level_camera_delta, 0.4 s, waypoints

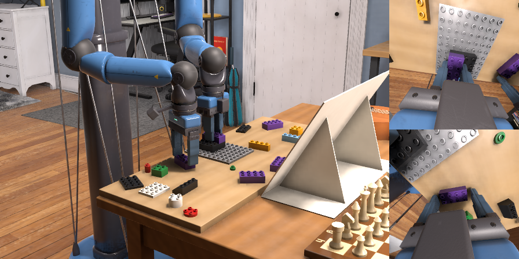R -34 514 1348, 0 100 0, 50 0 -86, 76. L 49 499 1481, 1 100 0, -63 1 -78, 31. Base. Camera 561, 0 31 95, 100 1 0

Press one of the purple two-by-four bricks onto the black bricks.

R499510500500500500500 L500500500500500500469 B500500500
